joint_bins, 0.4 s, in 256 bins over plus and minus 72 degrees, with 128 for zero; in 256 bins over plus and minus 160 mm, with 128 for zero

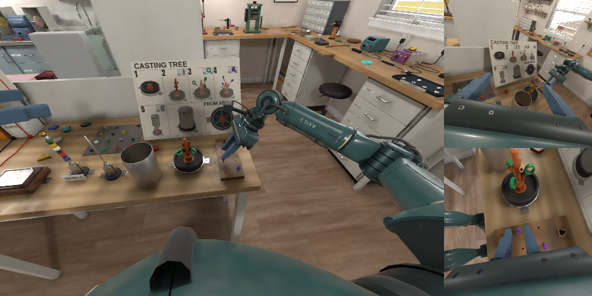R joints 57 42 -56 98 -91 76 -40, 487 -113 70, 4 56 -83, 100 -8 0, 24. L joints 29 36 24 124 -97 89 -10, 452 277 313, 70 -65 -29, -68 -73 2, 110. Torso joints 410. Base. Camera 110 -17 462, 70 -15 -70, -21 -98 0

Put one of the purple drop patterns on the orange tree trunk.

127 128 128 127 127 127 127 56 128 128 128 128 128 128 128 255 128 128 128 128
